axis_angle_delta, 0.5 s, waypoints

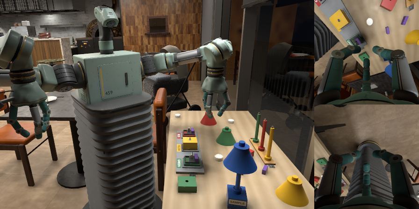R 357 -383 286, 0 0 -100, -99 -13 0, 33, tips 0 -25 147, 21 13 147, -21 12 147. L 495 221 238, 0 0 -100, 62 78 0, 33, tips 0 25 146, 21 -12 147, -21 -12 146. Base. Camera 1050 -423 559, -78 53 -32, 57 82 -3

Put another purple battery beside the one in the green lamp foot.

right position: -0.2 0.3 0.2; rotation: -0.82 -0.57 0.10 0.2; gripper: 3.3; thumb: 0.0 -0.1 0.0; index: 0.0 0.0 0.0; middle: 0.0 0.0 0.0
left position: -0.2 0.3 0.0; rotation: -0.85 -0.52 0.03 0.3; thumb: 0.0 0.0 0.0; index: 0.0 0.0 0.0; middle: 0.0 0.0 0.0
base: -0.2 0.1 0.0
